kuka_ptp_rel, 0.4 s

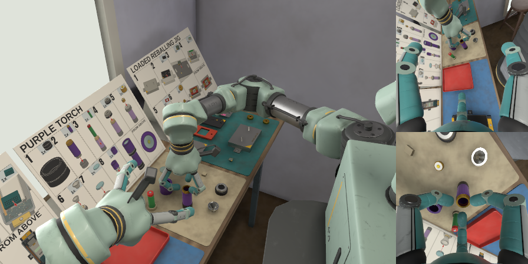R joints 80 45 -75 112 -138 126 111, 456 -224 77, -2 -2 -100, 0 100 -2, 31, tips 0 -24 130, 21 11 129, -20 12 129. L joints 73 32 -41 110 -104 97 -133, 450 22 282, -3 -80 -60, -100 0 5, 142, tips 0 82 147, 71 -41 147, -71 -41 147. Torso joints 313. Camera 233 420 794, 22 -76 -61, -96 -27 -1

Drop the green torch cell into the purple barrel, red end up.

R: PTP_REL {A1 5.98, A2 -5.42, A3 -6.87, A4 -12.20, A5 5.77, A6 -7.78, A7 -36.93}
R: GRIP(39.1)
R: SET_thumb({thumb_x 0.0, thumb_y -2.3, thumb_z 2.1})
R: SET_index({index_x 1.8, index_y 1.1, index_z 1.3})
R: SET_middle({middle_x -2.4, middle_y 1.2, middle_z 2.1})
